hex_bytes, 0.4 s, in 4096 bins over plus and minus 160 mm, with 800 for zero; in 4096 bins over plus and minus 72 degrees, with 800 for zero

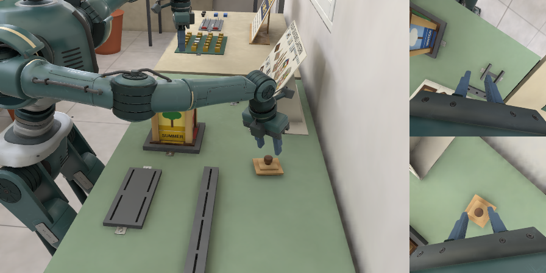R 179 546 882, 23 94 25, 74 -1 -67, 44. L -78 406 1316, 0 100 0, -16 0 99, 32. Base. Camera 621, 0 51 86, 100 -1 0

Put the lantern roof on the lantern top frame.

7677F3989800800800976800800800800800800B4A800800800
